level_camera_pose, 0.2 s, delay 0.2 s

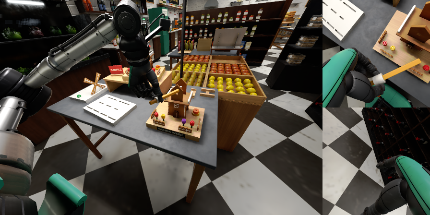R 529 159 -106, 0 100 0, 89 -1 45, 96, tips 15 -12 123, 21 106 124, 4 106 125, -13 107 122, -28 104 102. L -27 204 310, 43 87 -25, 54 -47 -70, 8, tips 15 -30 124, 15 -61 125, 7 -45 62, -10 -43 56, -22 -42 51. Base. Head 25 30. Camera 452, -4 62 79, 100 7 0
R632540223500600500589499545096t500500500i500500500m500500500r500500500l500500500 L493551327543587475554453430008t500500500i500500500m500500500r500500500l500500500 B500500500 E500500

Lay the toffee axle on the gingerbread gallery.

L500563333549587493577453456000t502486496i502513495l501501500
